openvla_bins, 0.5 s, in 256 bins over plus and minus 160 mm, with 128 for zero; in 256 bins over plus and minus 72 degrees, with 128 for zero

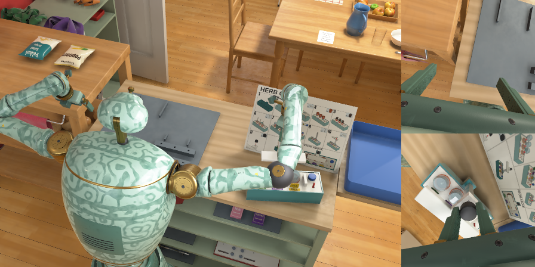R 320 11 1584, -3 69 72, 54 -59 60, 28. L -513 -117 1729, 12 33 93, 95 23 -21, 110. Base. Camera 1391, 2 -70 -72

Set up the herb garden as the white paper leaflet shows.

129 129 129 128 128 128 0 128 128 128 128 128 128 255 128 128 128
